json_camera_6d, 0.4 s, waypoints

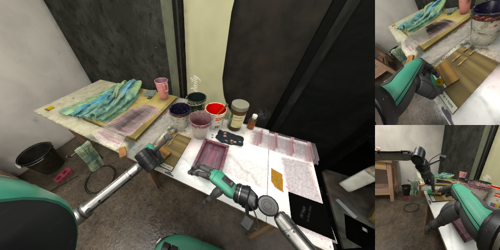R 40 231 483, -68 47 56, -43 -88 21, 96, tips 15 -12 123, 21 106 124, 4 106 125, -13 107 122, -28 104 102. L -138 152 633, 28 51 81, 70 47 -54, 15, tips 15 -26 124, 15 -68 125, 7 -45 63, -10 -43 56, -22 -42 51. Base. Camera 594, -4 -72 -69
{"right": {"position": [0.040, 0.231, 0.483], "rotation": [-0.589, 0.094, -0.803, -0.431, -0.876, 0.214], "gripper": 0.096, "thumb": [0.015, -0.012, 0.123], "index": [0.021, 0.106, 0.124], "middle": [0.004, 0.106, 0.125], "ring": [-0.013, 0.107, 0.122], "little": [-0.028, 0.104, 0.102]}, "left": {"position": [-0.138, 0.152, 0.633], "rotation": [0.657, -0.721, 0.221, 0.698, 0.472, -0.538], "gripper": 0.015, "thumb": [0.015, -0.026, 0.124], "index": [0.015, -0.068, 0.125], "middle": [0.007, -0.045, 0.063], "ring": [-0.010, -0.043, 0.056], "little": [-0.022, -0.042, 0.051]}, "base": [0.000, 0.000, 0.000]}

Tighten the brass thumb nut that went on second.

{"right": {"position": [0.040, 0.231, 0.483], "rotation": [-0.589, 0.094, -0.803, -0.431, -0.876, 0.214], "gripper": 0.096, "thumb": [0.015, -0.012, 0.123], "index": [0.021, 0.106, 0.124], "middle": [0.004, 0.106, 0.125], "ring": [-0.013, 0.107, 0.122], "little": [-0.028, 0.104, 0.102]}, "left": {"position": [-0.138, 0.142, 0.626], "rotation": [0.570, -0.608, 0.553, 0.819, 0.363, -0.445], "gripper": 0.024, "thumb": [0.015, -0.020, 0.124], "index": [0.015, -0.073, 0.125], "middle": [0.006, -0.044, 0.074], "ring": [-0.010, -0.041, 0.065], "little": [-0.022, -0.040, 0.057]}, "base": [0.000, 0.000, 0.000]}
